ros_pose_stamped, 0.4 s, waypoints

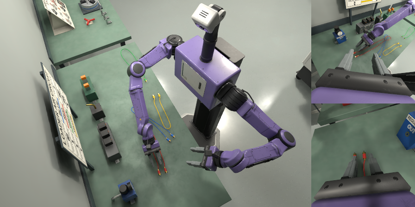R 535 196 927, 21 76 -62, 96 -27 -1, 34. L 418 334 1176, 45 -67 -59, -83 -56 0, 56. Base. Camera 692 520 2155, -27 -45 -85, -81 58 -5
right_pose: {position: {x: 0.5354, y: 0.1959, z: 0.9267}, orientation: {x: -0.718, y: -0.544, z: -0.344, w: 0.265}}
right_gripper: {position: 0.0338}
left_pose: {position: {x: 0.4180, y: 0.3335, z: 1.1761}, orientation: {x: 0.786, y: -0.418, z: 0.402, w: 0.213}}
left_gripper: {position: 0.0560}
base: {forward: 0.0000, left: 0.0000, turn_left: 0.000}

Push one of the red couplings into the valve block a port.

right_pose: {position: {x: 0.5476, y: 0.2288, z: 0.8881}, orientation: {x: -0.725, y: -0.532, z: -0.352, w: 0.261}}
left_pose: {position: {x: 0.4179, y: 0.3335, z: 1.1760}, orientation: {x: 0.786, y: -0.418, z: 0.402, w: 0.214}}
